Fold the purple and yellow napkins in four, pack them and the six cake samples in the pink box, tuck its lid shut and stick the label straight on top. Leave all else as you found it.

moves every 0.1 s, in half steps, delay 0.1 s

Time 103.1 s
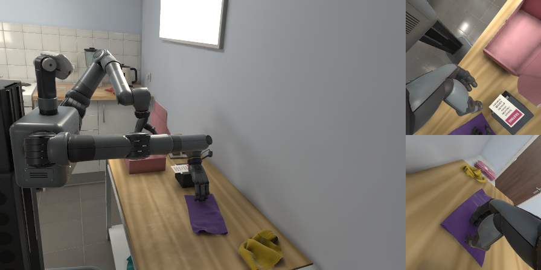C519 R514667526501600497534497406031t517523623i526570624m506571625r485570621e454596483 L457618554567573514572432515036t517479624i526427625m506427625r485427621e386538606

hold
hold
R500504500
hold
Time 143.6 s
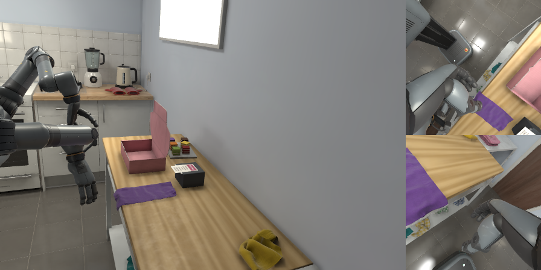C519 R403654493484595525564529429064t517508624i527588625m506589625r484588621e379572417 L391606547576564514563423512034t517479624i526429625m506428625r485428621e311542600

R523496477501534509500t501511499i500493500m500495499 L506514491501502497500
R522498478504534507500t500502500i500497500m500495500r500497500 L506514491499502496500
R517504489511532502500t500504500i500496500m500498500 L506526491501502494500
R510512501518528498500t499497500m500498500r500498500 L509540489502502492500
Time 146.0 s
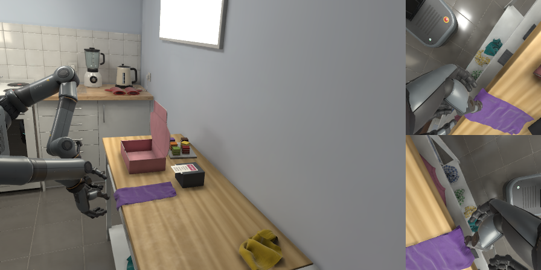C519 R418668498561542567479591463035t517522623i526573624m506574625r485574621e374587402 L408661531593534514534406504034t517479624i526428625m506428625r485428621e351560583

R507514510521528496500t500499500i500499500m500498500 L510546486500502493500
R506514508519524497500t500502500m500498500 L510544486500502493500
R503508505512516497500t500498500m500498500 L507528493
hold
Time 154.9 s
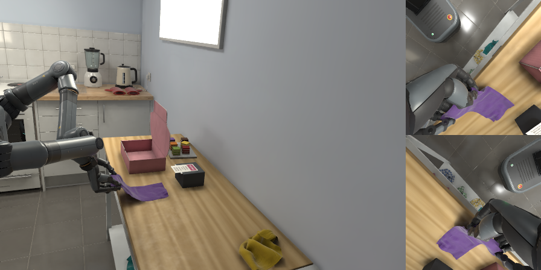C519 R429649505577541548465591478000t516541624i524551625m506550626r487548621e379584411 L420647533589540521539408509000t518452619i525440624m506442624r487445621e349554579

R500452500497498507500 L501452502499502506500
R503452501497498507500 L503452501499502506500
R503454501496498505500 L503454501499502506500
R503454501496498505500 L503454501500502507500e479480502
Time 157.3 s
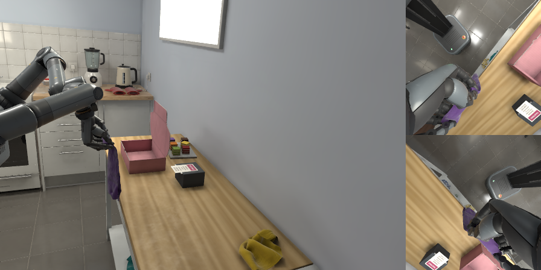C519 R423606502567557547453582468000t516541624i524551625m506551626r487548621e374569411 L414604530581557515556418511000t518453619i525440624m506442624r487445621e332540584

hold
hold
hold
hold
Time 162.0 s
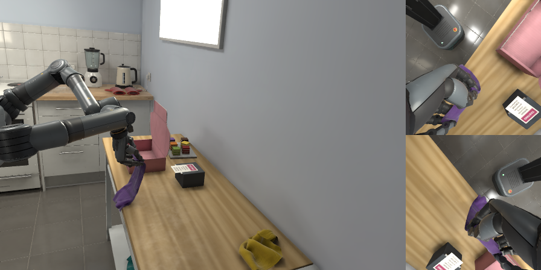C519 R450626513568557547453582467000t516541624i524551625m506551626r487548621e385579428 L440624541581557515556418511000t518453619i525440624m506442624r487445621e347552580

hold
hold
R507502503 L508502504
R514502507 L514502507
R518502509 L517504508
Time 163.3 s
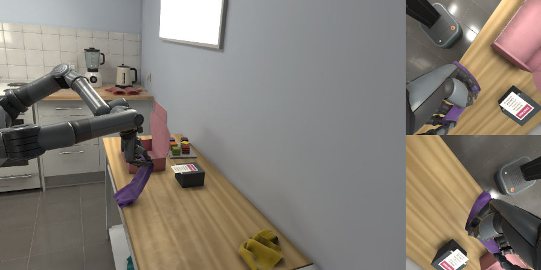C519 R458627517568557547453582467000t516541624i524551625m506551626r487548621e387581435 L448625545581557516556418511000t518453619i525440624m506442624r487445621e351557578

hold
hold
hold
hold
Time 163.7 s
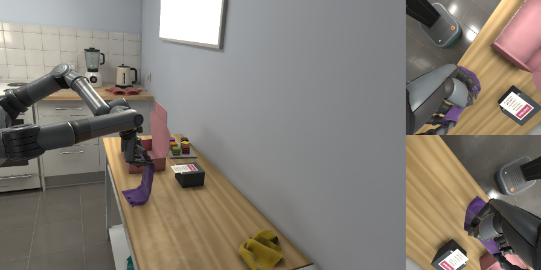C519 R457627517568557547454582468000t516541624i524551625m506551626r487548621e387581435 L448625545581557516556418511000t518453619i525440624m506442624r487445621e351557579

hold
hold
hold
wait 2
R507506503499498503500 L503506501498496501500
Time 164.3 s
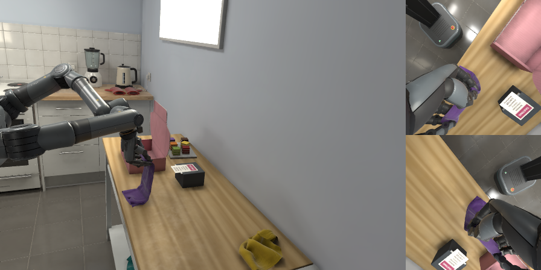C519 R457627517568557547454582468000t516541624i524551625m506551626r487548621e387581435 L448625545581557516556418511000t518453619i525440624m506442624r487445621e351557579

R515512504498494504500 L504512499498492504500
R518516505497492502500 L507518500498490504500
R518516505498492501500 L509518499499488503500e511504481
R515516504498492501500 L507514500499488503500
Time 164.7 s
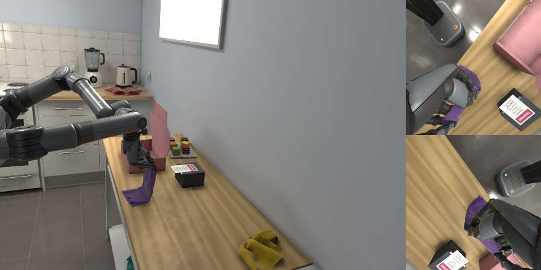C519 R460630518564559549453581464000t516541624i524551625m506551626r487548621e387582438 L449628545579559520557419515000t518453619i525440624m506442624r487445621e353558577

R515514504498492501500 L507512500499490503500
R516514506498492504500 L507516503499490503500
R516516506498492504500 L508518502499490503500
R513518506497494502500 L509518503501492504500
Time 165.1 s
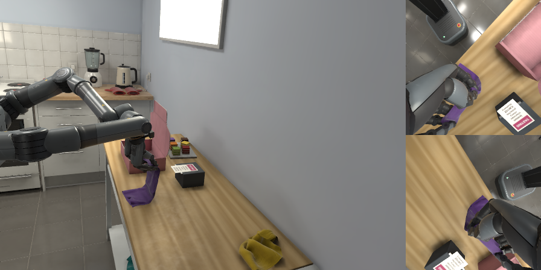C519 R464633519560561552454579460000t516541624i524551625m506551626r487548621e388585442 L451631545575560526557420520000t518453619i525440624m506442624r487445621e355560573

R515520504497496502500 L510520501499496506500
R515520504 L511520502498498504500
R513522506497498502500 L509522503498496504500
R513522506497498502500 L509522503
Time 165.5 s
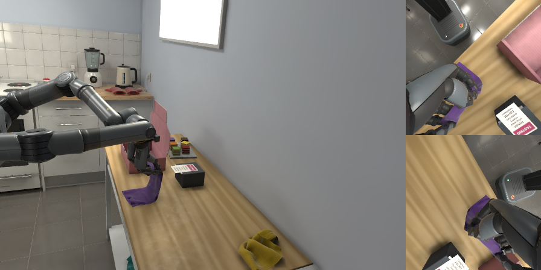C519 R467638520557563553454578457000t516541624i524551625m506551626r487548621e389588447 L453636546572563528559422523000t518453619i525440624m506442624r487445621e358564571

R512520504497496502500 L509520503499498503500
R506512501 L506512501
hold
hold
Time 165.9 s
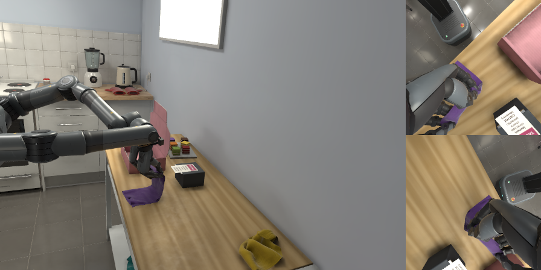C519 R469641521555565553454576455000t516541624i524551625m506551626r487548621e389590452 L455640547571565529560424524000t518453619i525440624m506442624r487445621e360568570

R500498500
hold
hold
hold
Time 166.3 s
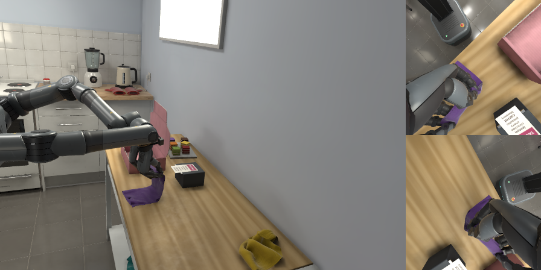C519 R469641521555565553454576455000t516541624i524551625m506551626r487548621e389590452 L455639547571564529560424524000t518453619i525440624m506442624r487445621e360568570

R491506494501500502500 L492506496498500501500
R483512489502500503500 L483512489496500501500
R482516488502500506500 L482514488496500501500e494492506
R482514488 L482514488496500501500e495490503
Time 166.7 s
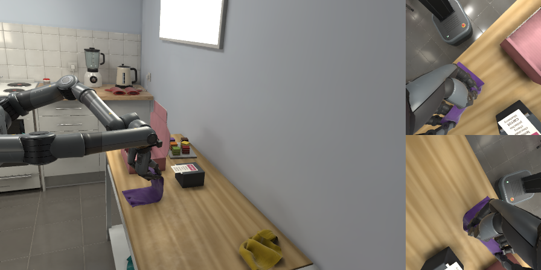C519 R467643519554565553452576456000t516541624i524551625m506551626r487548621e389590449 L453641545571565527560424525000t518453619i525440624m506442624r487445621e360568571

R482516488501500504500 L482516488496500501500
R483518485501500504500 L481518489497500502500
R483518485501500504500 L481518486497500502500
R483518485 L481518486
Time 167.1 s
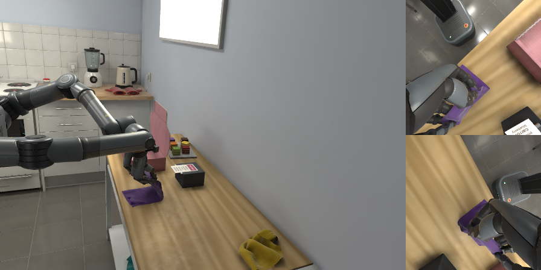C519 R463647516552567553450574456000t516541624i524551625m506551626r487548621e389592444 L449645542570567526561425527000t518453619i525440624m506442624r487445621e359566572

R483518485501500504500 L482518488496500501500
R481516486 L482516488
R484514487499500503500 L484516487497500502500
R487516487499500503500 L487514487
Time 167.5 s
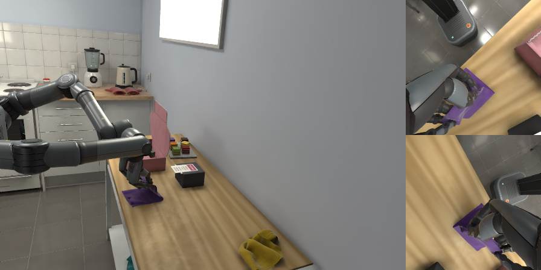C519 R459651513550568554448574456000t516541624i524551625m506551626r487548621e389593438 L445649539570567524561426529000t518453619i525440624m506442624r487445621e359566573

R489516488 L487514487498500501500
R488514489499500503500 L488514489498500501500
R486514490 L486514490
R487514487499500503500 L485514488498500501500e499496496
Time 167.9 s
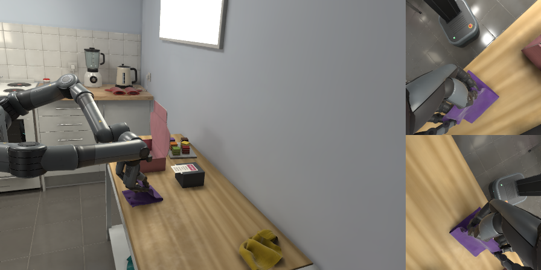C519 R456654511549569553447572456000t516541624i524551625m506551626r487548621e388594435 L443652537569568523562427530000t518453619i525440624m506442624r487445621e359567573

R487514487 L487514487497500502500
R487514487499500503500 L487514487
R487514487 L486516490
R487514487499500503500 L486514490498500501500
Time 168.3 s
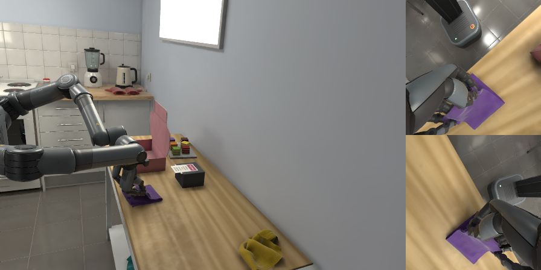C519 R453657508548570553446571456000t516541624i524551625m506551626r487548621e388595431 L440655534568569522562428531000t518453619i525440624m506442624r487445621e359567573

R487516487 L485514488
R487516487499498503500 L484514487498500501500
R487514487 L485514488
R487512487 L488514489498500501500
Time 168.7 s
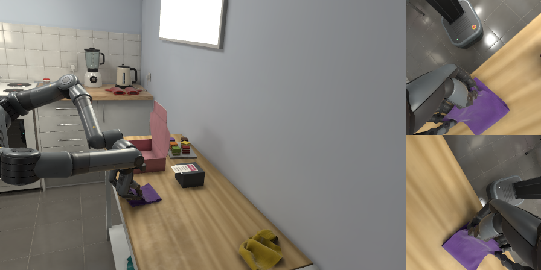C519 R450661505547570553445570455000t516541624i524551625m506551626r487548621e387596428 L436659531568570522563429532000t518453619i525440624m506442624r487445621e359567572

R490508492 L492508491
L496502498
R500500500
hold
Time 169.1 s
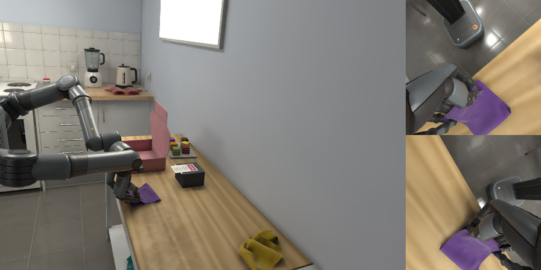C519 R448662504547570554445570455000t516541624i524551625m506551626r487548621e386596425 L435660530568570521563430532000t518453619i525440624m506442624r487445621e360568572

hold
hold
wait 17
R498504501 L498504501
R499508503 L498506501
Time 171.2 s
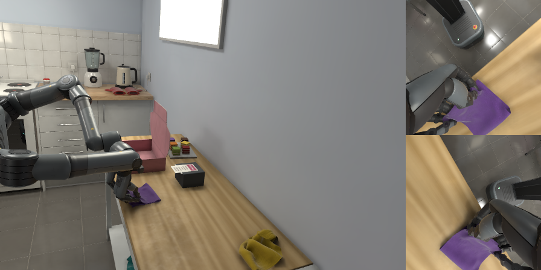C519 R448662504547571553445570455000t516541624i524551625m506551626r487548621e386596426 L435660530568570521563430532000t518453619i525440624m506442624r487445621e360568572

R498508504 L498508504
R498508504 L498508504e501498497
R497508502 L498508504
R498506501 L497506502
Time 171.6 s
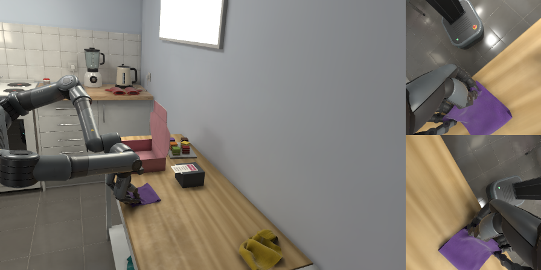C519 R448664505546571553445570455000t516541624i524551625m506551626r487548621e387597426 L435662531568570521563430532000t518453619i525440624m506442624r487445621e360568572

R498504504 L496506505
R497502507 L496504508
R496502508 L496502508
R494502506 L494502506
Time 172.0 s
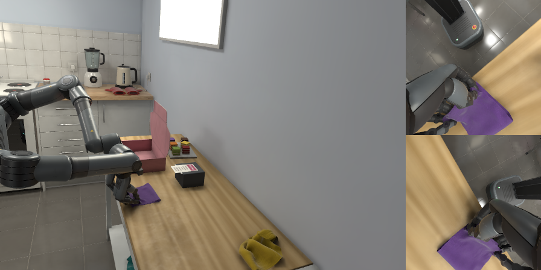C519 R447665506546571553445570455000t516541624i524551625m506551626r487548621e387597427 L434663532568570521563430532000t518453619i525440624m506442624r487445621e360568573

R494502506 L494502506
R496500505 L496502505
R498500504
L498500501
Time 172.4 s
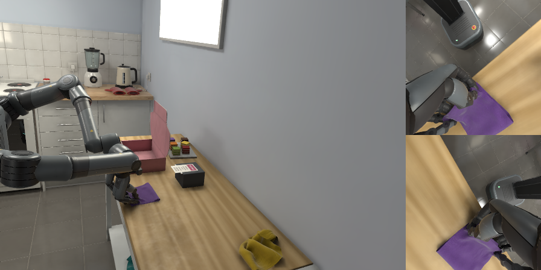C519 R446665507547571553445570455000t516541624i524551625m506551626r487548621e387598427 L433664533568570521563430532000t518453619i525440624m506442624r487445621e359568574

hold
hold
R500498500t506532484 L500498500t503484493i499514495
R500496500t504525488i499485493m500491494r500501500 L500496500t502486494i499513496m500508497
R501494502t502508496i500498498m500501497r499507500 L501494502t501492497i499510497m500506498r500499500
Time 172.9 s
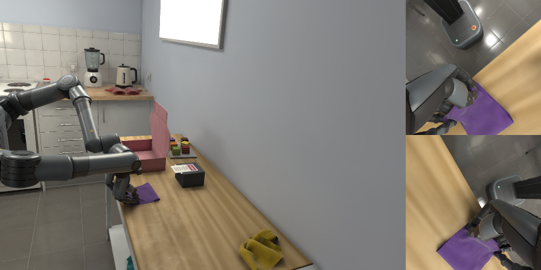C519 R446665507546571553445570455000t516541624i524551625m506551626r487548621e387598427 L433664533568570521563430532000t518452619i525440624m506442624r487445621e359567574

Rt501501499i500501499m500502498r500505499 Lt500505502i500504499m500501499r500496500
R500496500t501493500i501508500m500507499r499507500 L500496500t499514504i500500501m500497500r499494500
R500496500t502495501i500504500m500503500r500503500 L500496500t499515504i500499501
R500496500t502490500i501509499m500508499r499507500 L500496500t499515503i500496501m500494501r500495500
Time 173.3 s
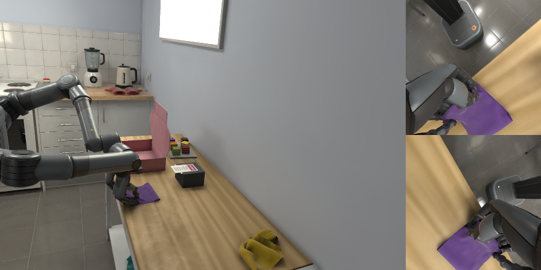C519 R447664508547571553445570455001t516539623i524556625m506556624r487555621e387597428 L433663533568571521563430532003t517460622i525441624m506441624r486441621e359567574

R500496500t500496500i500503500m500503500r500504500 L500496500t500506501i500498500m500498500r500498500
Rt500493500i501507500m500507500r499508500 L500496500t500505500i500496500m500496500r500496500
R499496498t499498500i500502500m500503500r500504500 L499496498t500500499i500499500m500499500r500499500
Rt500494500i501506500m500506500r499507500 L497496499t500504500i500495500m500496500r500495500
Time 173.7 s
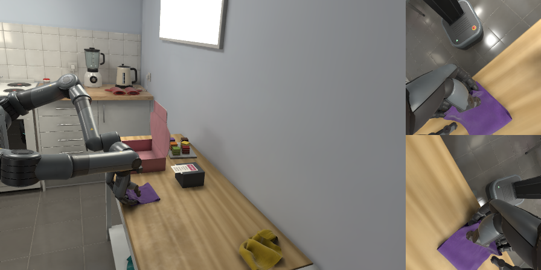C519 R447664508546571553445570455014t517531623i525562625m506562624r486562621e387597428 L433662533568571521563430532018t517470624i525437625m506437625r486437621e359567574

R497496499t500498500i500502500m500502500r500503500 Lt500501500i500498500m500498500r500498500
R493498497t500496500i500504500m500504500r500504500 L496498498t500503500i500497500m500497500r500497500
R491498494 L491498494
R490500492r500502500 L488498493t500502500i500498500m500498500r500498500
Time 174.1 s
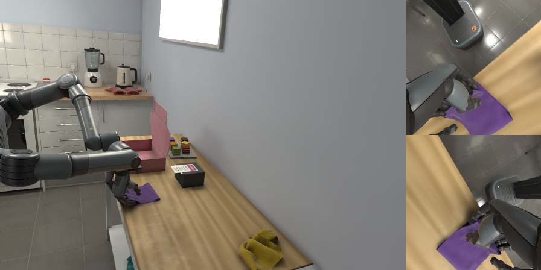C519 R446663507547571553445570455022t517528623i525566624m506566624r486567621e387596427 L432661533568571521563430532023t517473624i525434625m506434625r486433621e358566575

R488500493t500498500i500502500m500502500 L488498493t500502500
R487500494i500501500r500501500 L488500493
R488498493r500501500 L488500493i500499500m500499500r500499500e498492494
R490498492t500499500 L490498492e497490492
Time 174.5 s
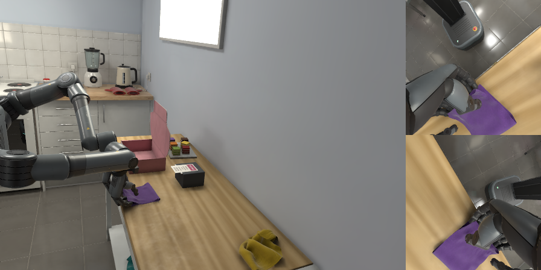C519 R443663506547571553445570455026t517526623i525568624m506568624r486568621e386596424 L430661531568570521563430532026t516475624i525432625m506432625r486432621e358565575

R490498492t500499500i500501500r500501500e497488492 L489498491t500501500m500499500
R488498493e498490494 L488500493
R488498493t500499500m500501500r500501500 L489498495i500499500m500499500r500499500
R483496489 L484494491
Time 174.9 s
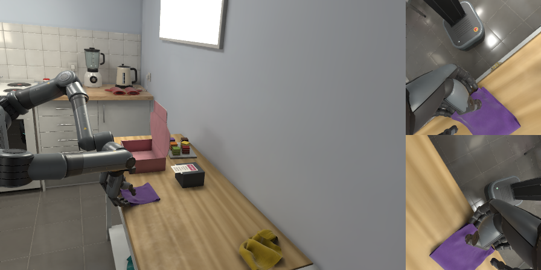C519 R441663504547571553445570455027t517525623i526569624m506569624r485569621e385594422 L428661530568570521563430533028t516475623i525432625m506431625r485431621e357563574

R479490487t500499500 L478490486t500501500
R476488485 L476488485
R476488485t500499500i500501500r500501500 L476488485i500499500
R476488485 L476488485
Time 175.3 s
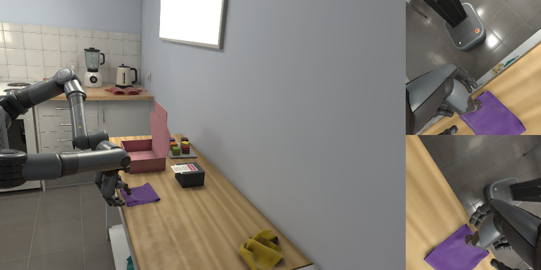C519 R436661501547570553445570455029t517524623i526569624m506570624r485570621e384593418 L423659527568570521563430533029t516476623i526431625m506431625r485430621e356561574

R478490486 L478488486
R487494492 L486492490
hold
hold
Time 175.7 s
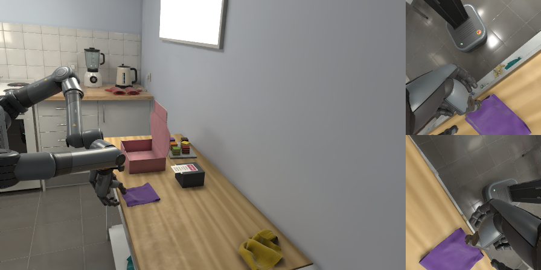C519 R433659499547570553445570455030t517524623i526570624m506570624r485571621e382591413 L419657524568570521563429532030t516476623i526430625m506430625r485430621e355559573

L501502502
hold
hold
R494474477500506500500t500499500m500501500 L484472523503504498500e478476517
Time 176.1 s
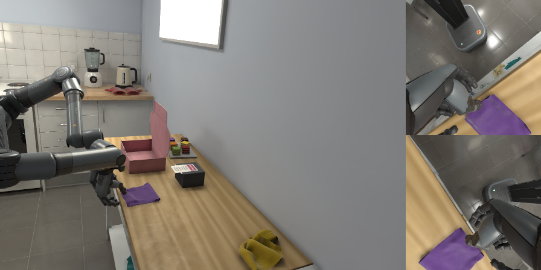C519 R433659499546571553445570455030t517524623i526570624m506570624r485571621e382591414 L420657524568570521563430533030t516476623i526430625m506430625r485430621e355559573

R489450455497512499500i500501500r500501500 L468446545505508497500e453456538
R485436445496512498500m500501500 L459434554505510497500e442458550
R486438447496512498500t500499500i500501500m500501500 L460436555506508498500e441466552
R489442447496512498500m500501500 L464438555506508498500e437470549
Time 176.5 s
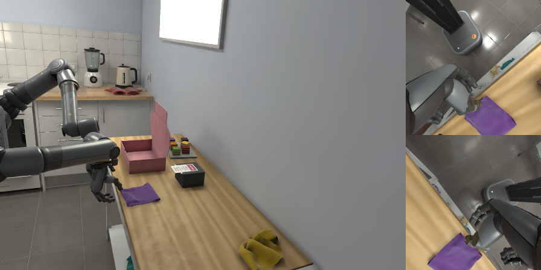C519 R430649489551571548442570458031t516523623i526571624m506571624r485571621e377587407 L413646533570568519563427527030t516476623i526430625m506430625r485430621e346552581

R492444448497512499500t500498500i500501500m500501500r500501500 L466438554506508498500e432476550
R491444446497512499500m500501500 L464438555506508498500e430482549
R488440446496512498500i500501500m500501500r500501500 L462436554506506498500e428488548
R486440447496512498500m500501500 L462436554506506498500e427494546
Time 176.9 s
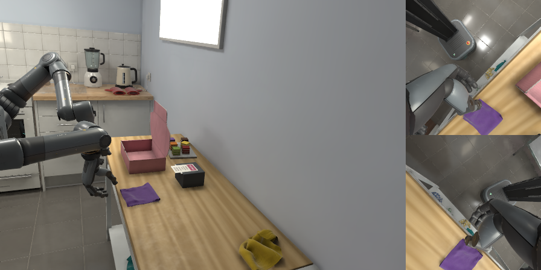C519 R428636477556571542439570462034t516522623i526572624m506572624r485572621e370581399 L405633545573567517564426520030t516476623i526430625m506430625r485430621e332547592

R489442447496512498500t500499500i500501500m500501500r500501500 L464436555506508498500e425500545
R491444446494512499500 L464436555506508498500e426508544
R489448452496512501500 L467442551506506498500e432512538
R493466471497508499500 L478464532
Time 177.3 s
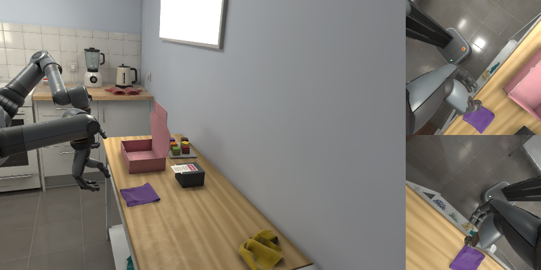C519 R426623465561572534437570465035t516521623i526573625m506573624r485573621e362576393 L396619556575565514563424513030t516476623i526430625m506430625r485430621e315547603

hold
hold
L504500499500500500500
hold
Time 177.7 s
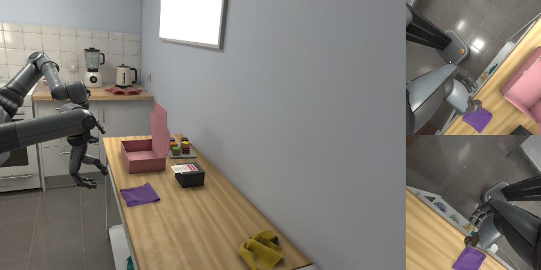C519 R426621463562572532436569466036t516521623i526573625m506573624r485573621e360575391 L395616559575565514564424512030t516476623i526430625m506430625r485430621e310548606

hold
L498500501
hold
R500500500503500501500
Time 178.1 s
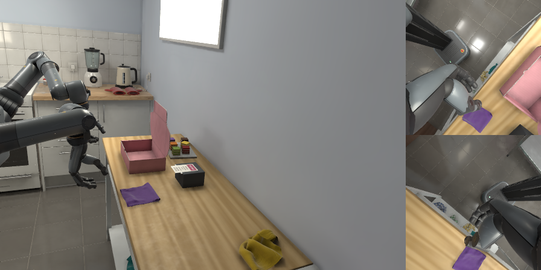C519 R425621463562572532437570466036t516521623i526573625m506573624r485573621e360575391 L394616559575565514563424512030t516476623i526430625m506430625r485430621e310548606

R496502508506500501500
R490502521511498502500
R484504537518496505500
R479504552526496507500
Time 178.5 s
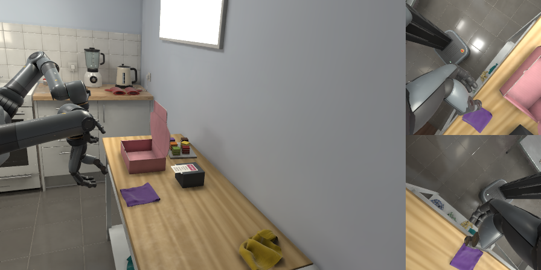C519 R424621466560570537436571470036t516521623i526573625m506573624r485573621e359575391 L394616559575565514563424512030t516476623i526430625m506430625r485430621e310548606

R474502565534498511500e501506497
R466496575542500513500e499504498
R462488583549502516500e498512494
R461480589555504521500e498514494
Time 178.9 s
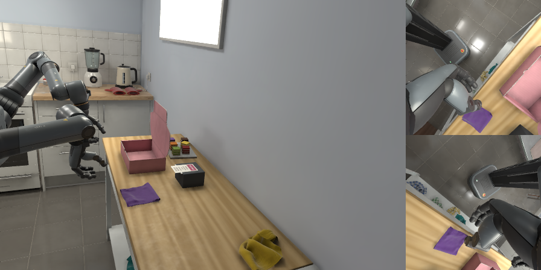C519 R418620482555562556430571490036t516521623i526573625m506573624r485573621e360576391 L395616559575565514563424512030t516476623i526430625m506430625r485430621e310548606

R462468590560510525500
R468456586562518528500
R478446579565524533500e497518492
R494442567565532541500e496518491
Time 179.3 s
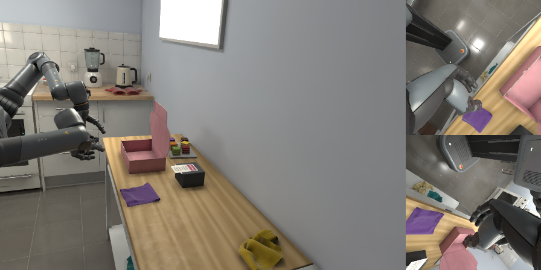C519 R410612502552543574419552526036t516521623i526573625m506573624r485573621e360580390 L395616559575565514563424512030t516476623i526430625m506430625r485430621e310548606

R512446550562542546500e496524491
R529456533556550552500e495526489
R549472516549556556500e496520493
R564486498544562559500e494522492
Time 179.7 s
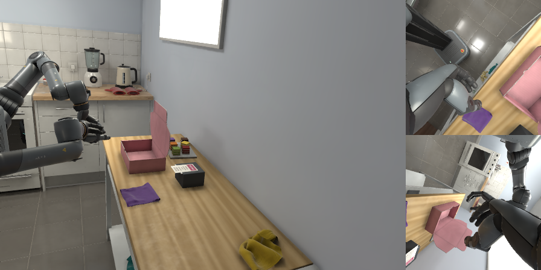C519 R415601512564532570426503567036t516521623i526573625m506573624r485573621e359584388 L395616559575565514563424512030t516476623i526430625m506430625r485430621e310548606

R575492483538566561500e497524492
R581494470531568561500
R578502462528568560500
R567516456525566563500e506524501
